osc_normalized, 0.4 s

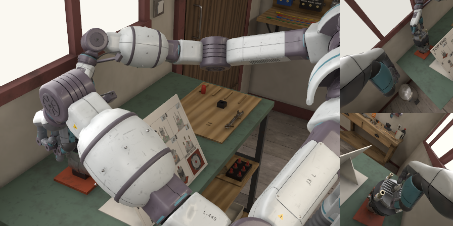R 843 72 256, 0 7 -100, 15 99 6, 17, tips 24 32 133, 26 85 135, 9 54 93. L 678 474 401, 0 0 -100, -87 50 0, 0, tips 29 -55 100, 26 -61 154, 8 -55 93. Base. Camera 178 1207 1038, 25 -82 -51, -95 -31 3

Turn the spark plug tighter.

[0.000, 0.000, -0.020, 0.000, 0.000, 0.000, 0.71, 0.000, 0.000, 0.000, 0.000, 0.000, 0.000, 0.000, 0.000, 0.000, 0.000, 0.000, 0.000, 0.000, 0.000, 0.000, 1.00, 0.000, 0.000, 0.000, 0.000, 0.000, 0.000, 0.000, 0.000, 0.000, 0.000, 0.000, 0.000]
